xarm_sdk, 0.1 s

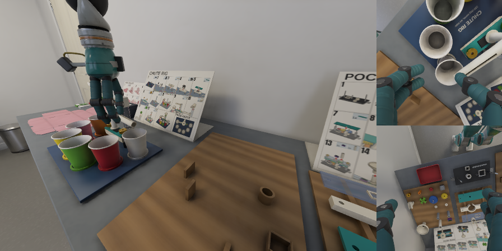R 285 -332 370, 0 0 -100, 0 100 0, 126, tips 0 -75 146, 12 74 147, -12 74 147. L 256 427 165, 1 0 -100, 57 82 1, 47, tips 0 33 146, 12 -31 147, -12 -31 146. Base. Head 46 24. Camera 173 66 271, 64 66 -41, 72 -70 0
right.set_servo_cartesian([284.8, -331.7, 369.6, -179.8, -0.1, -180.0])
right.set_gripper_position(850)
right.move_thumb(0.0, -74.9, 145.6)
right.move_index(11.5, 73.7, 146.7)
right.move_middle(-11.5, 73.7, 146.7)
left.set_servo_cartesian([256.0, 426.6, 165.3, 179.5, 0.4, 145.4])
left.set_gripper_position(315)
left.move_thumb(0.0, 33.0, 145.5)
left.move_index(11.5, -30.8, 146.7)
left.move_middle(-11.5, -30.9, 146.4)
base.move(0.0, 0.0, 0.0)
head.move(45.8, 24.0)

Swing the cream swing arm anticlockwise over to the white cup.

right.set_servo_cartesian([284.7, -331.6, 369.6, -179.8, -0.1, -180.0])
right.move_index(11.5, 73.6, 146.8)
right.move_middle(-11.5, 73.6, 146.8)
left.set_servo_cartesian([255.3, 424.5, 207.3, 179.7, 0.3, 145.4])
left.set_gripper_position(337)
left.move_thumb(0.0, 34.0, 145.4)
left.move_index(11.5, -33.0, 146.4)
left.move_middle(-11.5, -33.3, 146.9)
